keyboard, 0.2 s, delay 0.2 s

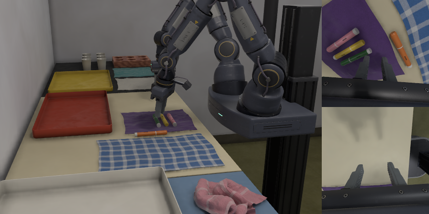R 11 440 1658, 0 100 0, 99 0 17, 52. L -5 454 1320, -14 97 19, -45 11 -89, 25. Base. Camera 528, 0 31 95, 100 0 0

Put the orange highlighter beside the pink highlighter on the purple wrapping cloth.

L> a10 f2 s17 k2 q11 l3
